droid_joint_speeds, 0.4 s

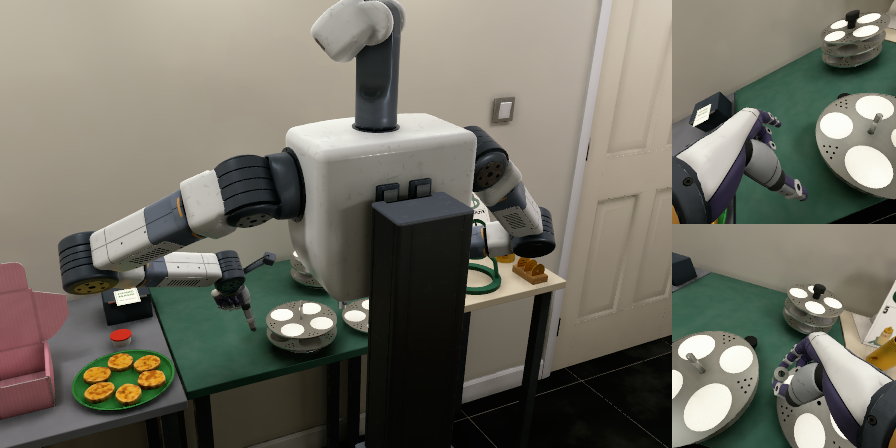R joints 17 48 -59 110 8 -43 84, 456 -136 92, 4 42 -91, 100 -9 1, 9, tips 15 30 124, 16 62 125, 6 44 66, -9 40 58, -21 40 53. L joints 47 50 -93 114 8 -51 98, 451 132 106, 0 -26 -97, -100 0 0, 72, tips 15 12 123, 15 -105 123, 6 -44 74, -10 -40 66, -22 -39 59. Torso joints 891. Base. Camera -887 499 937, 84 -38 -39, -41 -91 1

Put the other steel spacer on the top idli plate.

[0.17, -0.23, -0.05, 0.40, -0.01, -0.67, 0.04, 1.00, 0.003, -0.001, 0.002, 0.000, 0.000, 0.000, 0.000, 0.000, -0.004, -0.002, 0.001, -0.003, 0.000, 0.001, -0.003, 0.00, 0.00, 0.00, -0.01, 0.00, 0.00, 0.00, 0.25, 0.000, 0.000, 0.000, 0.000, 0.000, 0.000, 0.000, 0.000, 0.000, 0.000, 0.000, 0.000, 0.000, 0.000, 0.000, 0.001, 0.000, 0.000, 0.000]
